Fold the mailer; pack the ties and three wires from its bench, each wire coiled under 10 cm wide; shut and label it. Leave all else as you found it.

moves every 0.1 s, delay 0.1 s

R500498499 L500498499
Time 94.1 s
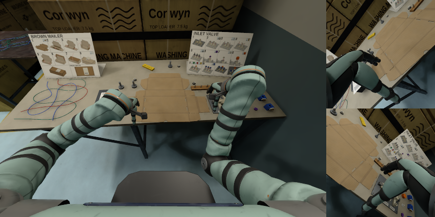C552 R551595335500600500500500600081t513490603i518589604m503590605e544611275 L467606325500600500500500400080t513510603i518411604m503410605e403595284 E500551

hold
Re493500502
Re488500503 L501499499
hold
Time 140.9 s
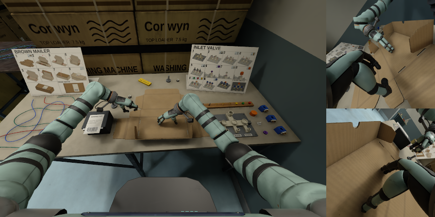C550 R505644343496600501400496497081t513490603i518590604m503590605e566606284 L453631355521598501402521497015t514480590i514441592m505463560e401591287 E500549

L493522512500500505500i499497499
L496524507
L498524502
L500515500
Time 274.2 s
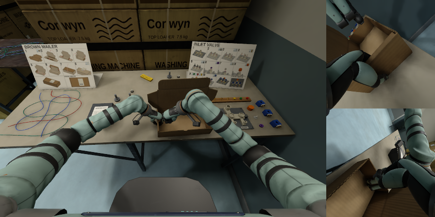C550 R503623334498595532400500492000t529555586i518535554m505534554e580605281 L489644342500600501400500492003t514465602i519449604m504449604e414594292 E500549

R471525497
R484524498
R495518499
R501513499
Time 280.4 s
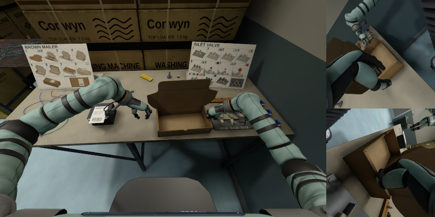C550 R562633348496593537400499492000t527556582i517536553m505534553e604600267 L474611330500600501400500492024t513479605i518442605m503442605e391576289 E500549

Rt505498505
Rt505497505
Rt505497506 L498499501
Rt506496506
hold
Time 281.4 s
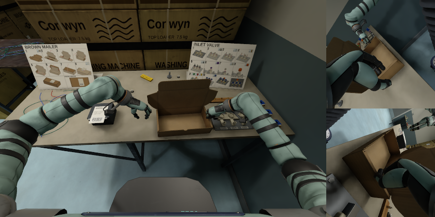C550 R562633348496593537400499492000t528557584i517536553m505534553e604600268 L473610330500600501400500492025t513479605i518441605m503442605e390576289 E500549

R500485498 L451483486500490500500t500513500i500488500m500487500
R500475497501501499500 L449482484500490500500
R502469492498506501500t497500499e510491499 L450482484500490500500
R505467486495513502500t495502497 L451482485500490500500
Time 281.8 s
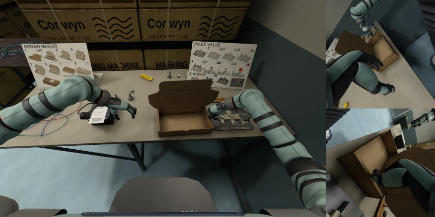C551 R562626347498593537400500493000t535551591i517536553m505534553e607597267 L454604324500600501402500478053t513493605i518428606m503427605e376567274 E500549

R505467484494516503500t495503496 L451483485499490500500
R505468484494516503500t497503496 L450483485499490500500
R505470482493515503500 L450484486499490500500
R504472481493515503500 L451484486499490500500e495450458
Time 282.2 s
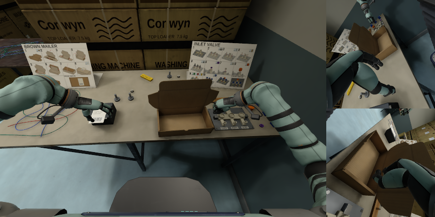C551 R564612341502596529401497515000t530553588i517536553m505534553e614590263 L432596318500600502407501463055t513495605i518427606m503426605e365551254 E500549

R503478482494513502500 L459485487499492500500e505437468
R502484483495510502500 L469488489499495500500e521415486
R503487484495509502500 L472490492500495501500e528423495
R504486482495510502500 L467487493500492502500e519457487
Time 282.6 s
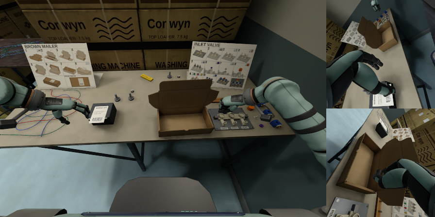C550 R566603333504598520406496535000t529554586i517536553m505534553e621583259 L415591314501600500412501453055t513495605i518427606m503426605e368522241 E500549

R503485477495512503500 L460485490500491501500e506486475
R501483473494514503500 L464487488500493500500e499500475
R500481470493515502500 L480493491e498504487
R501481469493515502500
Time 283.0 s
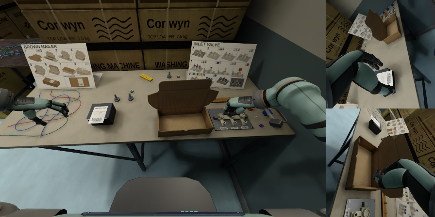C551 R567597323503599512414496552000t529554586i517536553m505534553e626576252 L399585310500600502418501443055t513495605i518427606m503426605e372511232 E500549

R502482471493515503500e511477478
R503485476494513503500
R502492487
hold
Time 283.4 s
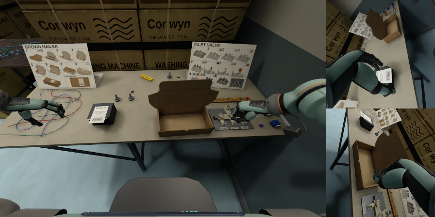C550 R567590311501600502428499570000t529554586i517536553m505534553e631566243 L397586310500600501418500442055t513495605i518427606m503426605e372512232 E500549

R500499500499500500500
hold
hold
hold
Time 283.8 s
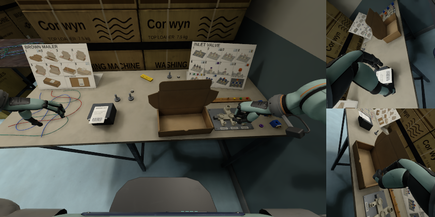C550 R567589310501600500429500571000t529554586i517536553m505534553e631565243 L398586310500600501418500442055t513495605i518427606m503426605e372512232 E500549

hold
R502498499 L501498498
hold
L501499499
hold
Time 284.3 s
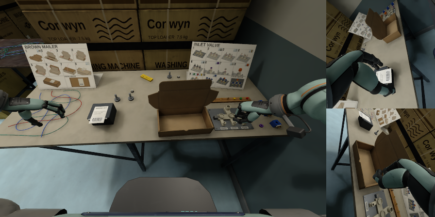C550 R568589310501600500429500570000t529554586i517536553m505534553e631565242 L398586309500600501418500443055t513495605i518427606m503426605e372512232 E500549

R500499499
hold
Rt499497503i500496507m500500502
Rt497483514i500497529m500499515
Rt495461520i501518548m499516541
Rt491448515i502547545m499541548
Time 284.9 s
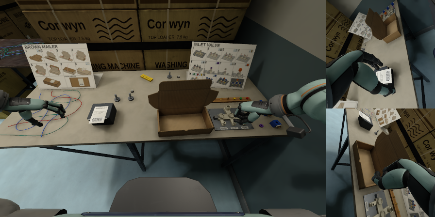C550 R568589310501600500429500570000t529545595i517530569m505532562e631565242 L398586309500600501418500443055t513495605i518427606m503426605e372512232 E500549

Rt487456506i503556525m499551536
Rt490470499i500540504m500538514
Rt492484497
Rt495491497i499507498m500512499
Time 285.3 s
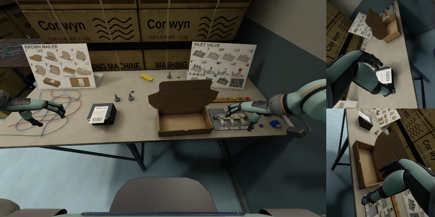C550 R568589310501600500429500570074t517496605i519585605m504580606e631565242 L398586309500600501418500443055t513495605i518427606m503426605e372512232 E500549

hold
hold
hold
hold
R500500499e501496500 L500500499
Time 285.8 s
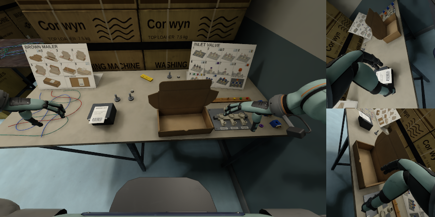C550 R568589310501600500429500570081t513490603i518590604m504589605e631565242 L398586309500600501418500443055t513495605i518427606m503426605e372512232 E500549

R500506499e505483496 L500506499e499510499
R500515500e506476495 L500515499e499519499
R500522500e504482496 L500522500e500523500
R500525500e502492497 L500524500e500524501
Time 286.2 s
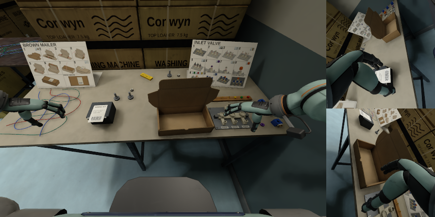C551 R568590309501600500429500571081t512490603i518590604m504589605e633556240 L398586308500600501418500443055t513495605i518427606m503426605e371513231 E500549

R500522500e500498498 L500522500e500522501
R500519499e500503499 L500518499e501519500
R501513498e500509499 L501513498e502517498
R501504498e500508498 Le503512496
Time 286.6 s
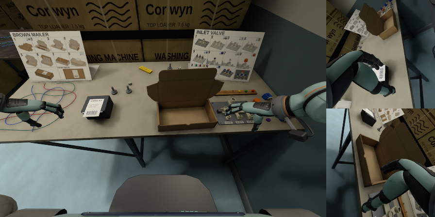C552 R568590306501600500429500570081t512490603i518590604m504589605e633544236 L398586305500600501418500442055t513495605i518427606m503426605e372512228 E500549

hold
hold
hold
hold
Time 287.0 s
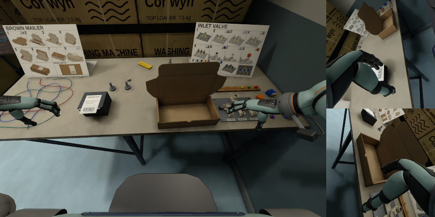C553 R568587304501600501429500570081t512490603i518590604m504589605e633542234 L398583303500600501418500443055t513495605i518427606m503426605e372511225 E500549

hold
hold
hold
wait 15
B501501497
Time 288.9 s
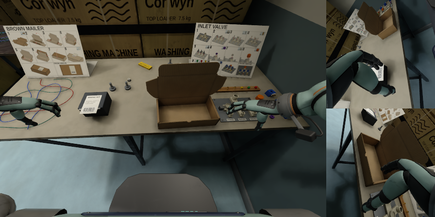C553 R568587304501600500429500570081t512490603i518590604m504589605e633542234 L398584303500600501418500442055t513495605i518427606m503426605e372511225 E500549

B503503488
B505507474
B508510461
B510513450
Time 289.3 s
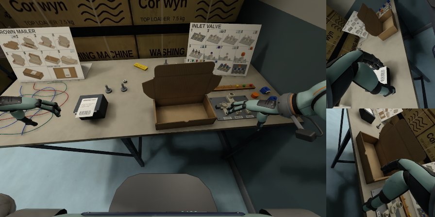C553 R568587305500600501429500570081t512490603i518590604m504589605e633542236 L398583303499600501418500442055t513495605i518427606m503426605e372511224 E500549

B512515440
B514517433
B516518429
B516518426
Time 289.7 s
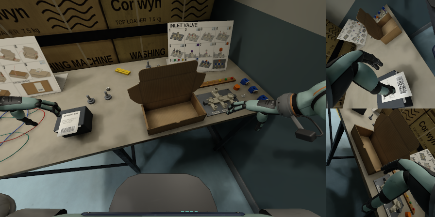C553 R568587304501600501429500570081t512490603i518590604m504589605e634542237 L398584303500600501418500442055t513495605i518427606m503426605e374511222 E500549

B516517427
B515517431
L501498499 B513516438
B511514446
